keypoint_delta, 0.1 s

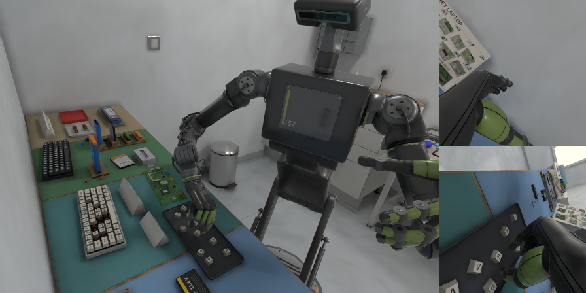R -22 595 602, -22 91 -36, 82 -2 -57, 17, tips 15 24 124, 15 69 125, 6 44 74, -10 40 66, -21 39 60. L 229 200 294, -96 17 22, 20 -14 97, 96, tips 15 12 123, 21 -106 124, 4 -106 125, -13 -107 122, -28 -104 102. Base. Camera 633, 4 46 89, 100 -8 0

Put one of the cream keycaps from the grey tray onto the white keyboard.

R501503505507501497500501503t500500500i500500500m500500499r500500500l500500500 L500500500500500500500500500
